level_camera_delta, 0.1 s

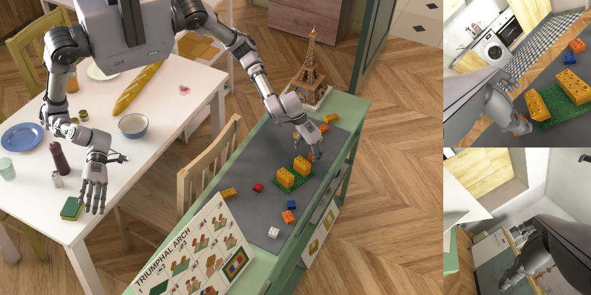R -425 1253 948, -18 71 -68, 33 -61 -72, 96, tips 15 -12 123, 26 105 124, 5 106 125, -16 106 122, -40 102 103. L 298 1459 1354, 1 100 1, -72 0 69, 78, tips 15 -1 124, 25 -93 125, 5 -94 125, -11 -40 65, -27 -38 57. Base. Camera 2356, -2 72 69, 100 3 0

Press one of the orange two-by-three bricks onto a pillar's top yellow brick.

R500500500 L511509515500487500498t500500500i500501500m500502500r500500501l500500501 B500500500
